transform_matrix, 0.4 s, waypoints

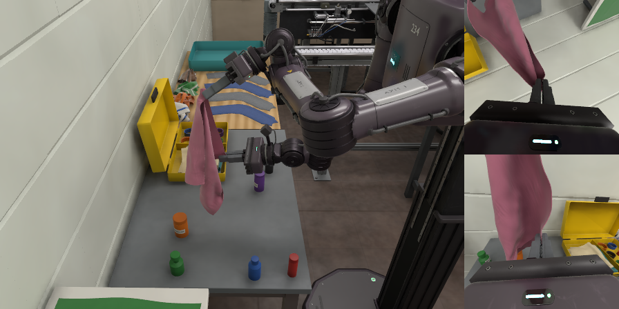R 570 -56 244, 97 -15 -18, -12 -98 15, 2. L 597 9 488, 83 21 -52, 8 87 48, 2. Base. Camera 520 843 905, 2 -81 -59, -100 -1 -2
right matrix: 0.201 -0.121 0.972 0.570 0.123 -0.981 -0.148 -0.056 0.972 0.149 -0.182 0.244; gripper: 0.002
left matrix: -0.556 0.080 0.827 0.597 0.440 0.873 0.212 0.009 -0.705 0.482 -0.521 0.488; gripper: 0.002
base: 0.000 0.000 0.000

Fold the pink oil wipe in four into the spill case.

right matrix: 0.257 -0.001 0.966 0.551 0.277 -0.958 -0.074 -0.072 0.926 0.286 -0.246 0.248; gripper: 0.000
left matrix: -0.543 0.190 0.818 0.578 0.545 0.821 0.171 0.029 -0.639 0.538 -0.550 0.478; gripper: 0.001
